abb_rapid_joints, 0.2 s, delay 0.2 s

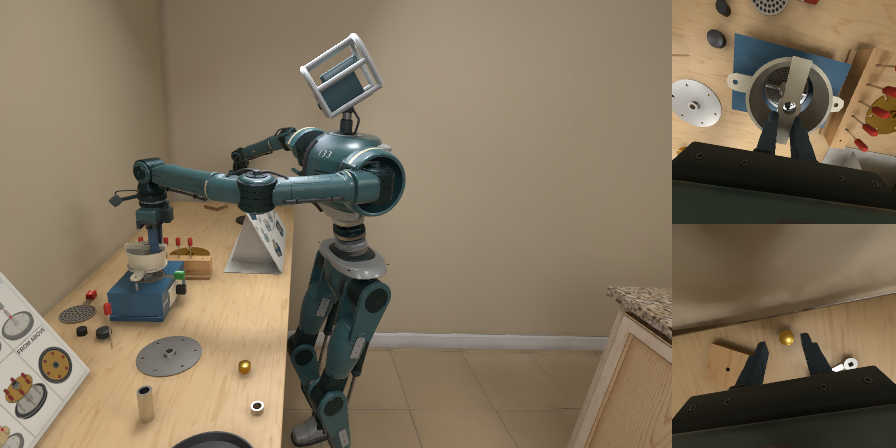R joints 75 100 -106 55 -84 60 -114, 161 -814 70, -9 -24 -97, -94 33 1, 46. L joints 88 2 -86 51 -94 92 28, 573 9 167, 0 0 -100, -36 -93 0, 17. Torso joints 485. Base. Camera 583 1051 606, -44 -84 -33, -90 43 8
T_ROB_R: MoveAbsJ [74.9,99.8,-106.3,54.6,-83.6,60.1,-114.2], vmax, fine, tool0;
T_ROB_R: g_MoveTo 45.9;
T_ROB_L: MoveAbsJ [87.5,2.4,-85.9,51.4,-94.5,91.6,28.0], vmax, fine, tool0;
T_ROB_L: g_MoveTo 17.1;
Set_torso [484.9];
Set_base [0.0,0.0,0.0];

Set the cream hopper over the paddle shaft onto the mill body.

T_ROB_L: MoveAbsJ [85.9,2.4,-86.7,51.3,-95.3,89.8,27.9], vmax, fine, tool0;
T_ROB_L: g_MoveTo 0.3;
Set_base [0.1,0.0,0.0];
